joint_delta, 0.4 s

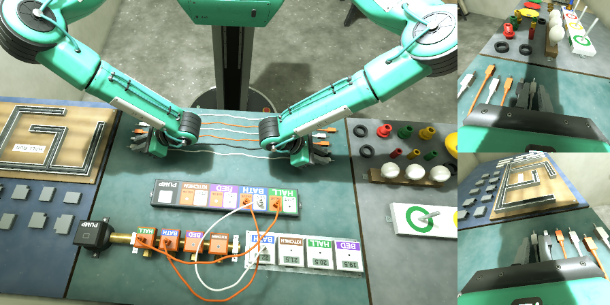R joints 99 16 -137 105 84 -100 -2, 498 -261 25, 0 -82 -57, -100 1 0, 19. L joints 99 24 -137 107 78 -101 -6, 503 307 27, 0 82 -58, 100 0 0, 19. Torso joints 653. Base. Camera 858 50 747, -44 -3 -90, -7 100 0

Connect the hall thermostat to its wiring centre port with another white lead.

R491503487494488513499500 L491505490496483511496500 B500500500
